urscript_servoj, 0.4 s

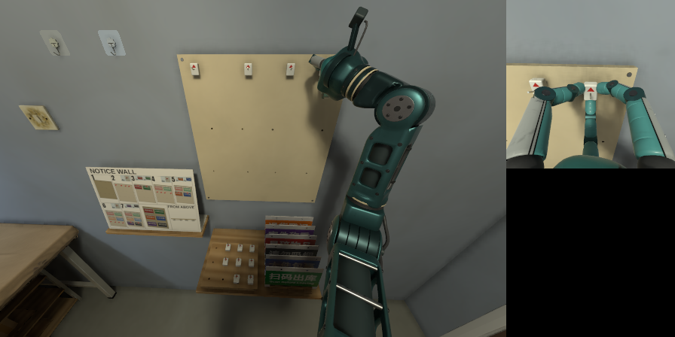R joints -58 77 94 65 -67 103, 263 589 707, 11 99 3, 87 -8 -48, 21, tips 0 -18 151, 16 9 151, -16 9 151. Torso joints 594. Base. Head 86 33. Camera 36 89 734, 6 84 -54, 100 -7 0
servoj([-1.0159, 1.3518, 1.6350, 1.1390, -1.1614, 1.8016])
rq_move(219)
set_thumb([0.000, -0.018, 0.151])
set_index([0.016, 0.009, 0.151])
set_middle([-0.016, 0.009, 0.151])
set_torso([0.594])
set_base([0.000, 0.000, 0.0000])
set_head([1.5010, 0.5761])

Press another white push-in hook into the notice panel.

servoj([-1.0217, 1.3540, 1.6156, 1.1394, -1.1525, 1.7844])
rq_move(246)
set_thumb([0.000, 0.003, 0.139])
set_index([-0.009, -0.009, 0.133])
set_middle([0.008, -0.006, 0.136])
set_base([0.000, 0.000, -0.0002])
